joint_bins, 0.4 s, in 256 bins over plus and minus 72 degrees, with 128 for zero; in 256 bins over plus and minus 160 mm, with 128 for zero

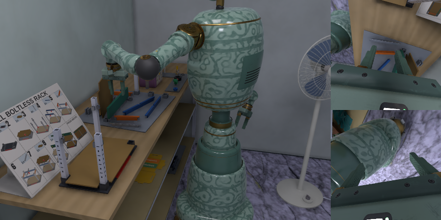R joints 22 -5 116 64 125 98 46, 77 -342 599, -1 49 -87, 1 -87 -49, 110. L joints 121 112 -117 125 -130 109 100, 266 478 1030, 4 -9 -100, 86 50 -1, 46. Torso joints 398. Base. Camera -865 1270 1566, 65 -63 -42, -70 -71 -2

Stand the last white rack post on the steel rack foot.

128 128 128 128 128 128 128 255 136 97 109 126 149 98 164 106 128 128 128 128
